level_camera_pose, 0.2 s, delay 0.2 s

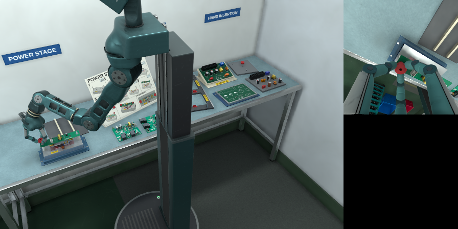R -669 1021 1085, 0 100 0, 89 0 46, 22, tips 0 -19 152, 17 10 152, -17 10 152. Base. Camera 1145, 0 62 78, 100 1 0
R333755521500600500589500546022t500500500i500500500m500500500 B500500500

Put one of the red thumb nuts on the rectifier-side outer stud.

R333756521500600500589500546007t500507497i492491495m509492496
